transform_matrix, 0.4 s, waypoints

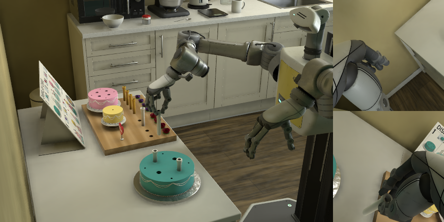R 647 -73 196, 0 0 -100, 100 -2 0, 11, tips 16 35 134, 26 60 136, 7 64 135, -11 46 61. L 463 500 343, 0 0 -100, -100 0 0, 104, tips 9 10 133, 25 -112 135, 6 -113 135, -11 -113 131. Base. Camera 956 1390 947, -20 -87 -45, -97 23 -1
right matrix: 0.019 1.000 0.001 0.647 1.000 -0.019 -0.002 -0.073 -0.002 0.001 -1.000 0.196; gripper: 0.011; thumb: 0.016 0.035 0.134; index: 0.026 0.060 0.136; middle: 0.007 0.064 0.135; ring: -0.011 0.046 0.061
left matrix: 0.000 -1.000 0.005 0.463 -1.000 -0.001 -0.001 0.500 0.001 -0.005 -1.000 0.343; gripper: 0.104; thumb: 0.009 0.010 0.133; index: 0.025 -0.112 0.135; middle: 0.006 -0.113 0.135; ring: -0.011 -0.113 0.131
base: 0.000 0.000 0.000

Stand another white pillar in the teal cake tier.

right matrix: 0.017 1.000 0.002 0.635 1.000 -0.017 -0.001 0.018 0.000 0.002 -1.000 0.216; gripper: 0.000; thumb: 0.017 0.049 0.130; index: 0.024 0.053 0.133; middle: 0.006 0.057 0.132; ring: -0.012 0.047 0.060
left matrix: 0.000 -1.000 0.005 0.463 -1.000 0.000 -0.001 0.500 0.001 -0.005 -1.000 0.344
